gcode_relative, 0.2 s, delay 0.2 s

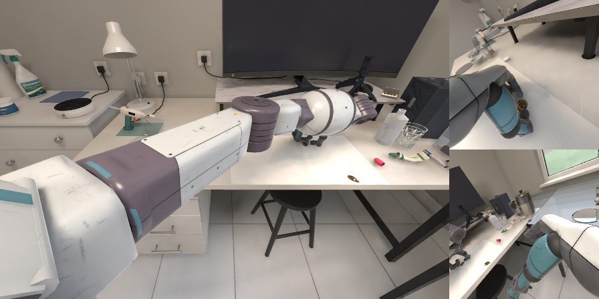R 720 -212 146, 35 75 -57, 91 -41 1, 119, tips 21 -14 152, 30 129 154, 6 130 155. L 986 280 0, 14 9 -99, 40 -92 -3, 18, tips 24 -31 133, 25 -85 135, 9 -54 93. Camera 240 61 487, 56 56 -61, 71 -71 0

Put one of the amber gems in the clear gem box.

T2 G91 G1 X0.0 Y0.0 Z0.0 A0.0 B0.0 C0.0 S12.4
T2 M100 (thumb) 0.2 -5.2 -0.1
T2 M100 (index) 0.0 5.1 -0.1
